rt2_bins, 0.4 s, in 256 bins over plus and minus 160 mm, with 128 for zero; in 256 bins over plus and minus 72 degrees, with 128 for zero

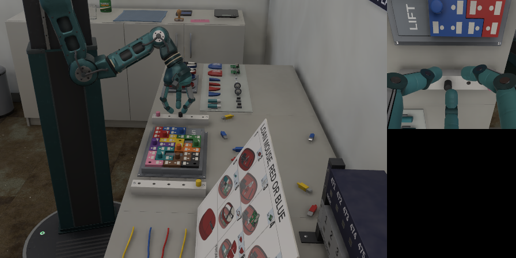R 131 362 77, 0 -1 -100, -72 -69 1, 31, tips 0 -23 152, 21 12 153, -21 12 153. Base. Camera 1399 95 687, -85 22 -47, 24 97 0

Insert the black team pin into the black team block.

0 107 140 119 129 127 135 202 128 128 128 128 128 128 128 128 128 128 128 128
